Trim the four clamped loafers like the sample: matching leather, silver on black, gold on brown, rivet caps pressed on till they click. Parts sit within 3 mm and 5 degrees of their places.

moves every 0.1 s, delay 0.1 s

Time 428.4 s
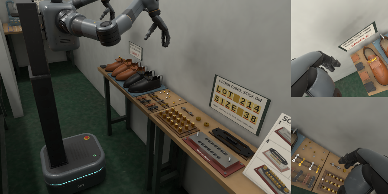C528 R513575561472592474590534526096t517487622i529606623m506607625r482607621e458552495 L422575716464593488434466433096t517513622i529394623m506393625r482393621e339556713

hold
R500501500 L500501500
R500505500 L500505500
R500511500e499510500 L500510500e499509500
R500515500e500517500 L500515500e500516500
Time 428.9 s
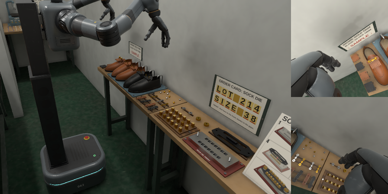C528 R513578561472592474590534525096t517487622i529606623m506607625r482607621e458553495 L422578716464592488434466433096t517513622i529394623m506393625r482393621e338557713

R500519500e500521500 L500520500e500520500
R500523500e499521499 L500523500e499521500
R500526500e499523499 L500526500e499523500
R500525500e499523499 L500525500e499523500
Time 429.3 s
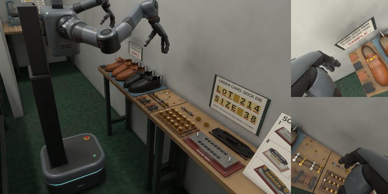C528 R513588561472592474590534525096t517487622i529606623m506607625r482607621e458563494 L422588716464592488434466433096t517513622i529394623m506393625r482393621e338567713

R500522500e500523500 L500522500e500523500
R500521500e500522500 L500520500e500522500
R500519500e500520500 L500519500e500520500
R500520500e499519499 L499520500e499519500
